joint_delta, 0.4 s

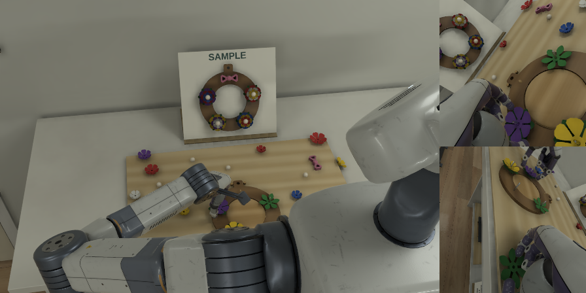R joints 70 57 -116 128 -153 33 -140, 354 -123 4, 0 1 -100, 51 86 1, 22, tips 16 21 106, 17 72 107, 6 44 72, -9 40 64, -21 39 58. L joints 39 57 -65 120 37 -54 36, 466 171 40, 0 0 -100, -87 50 0, 33, tips 15 -13 124, 15 -80 125, 6 -44 73, -10 -40 65, -21 -40 59. Torso joints 768. Base. Camera -257 317 1006, 69 -13 -71, -16 -99 3

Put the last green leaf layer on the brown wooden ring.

R524507498521525514492498t500502500i500498500m500500499r499500499l500500499 L514508509517519481500501t500500500i500501500m500500501r500500501l500501501 B500500500
